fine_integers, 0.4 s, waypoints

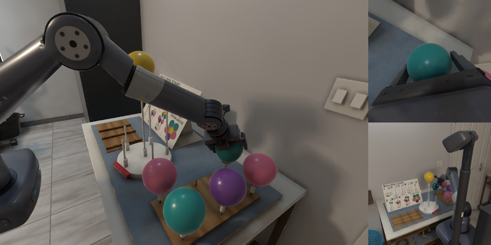R 769 -192 975, 63 11 -77, 59 -71 38, 104. Base. Camera 321 -548 1340, 50 74 -45, 84 -54 5
76922,-19201,97496,25855,11125,9927,10396,0,0,0

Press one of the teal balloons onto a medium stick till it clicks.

76567,-18705,97444,25009,11136,10013,10173,-11,26,-1
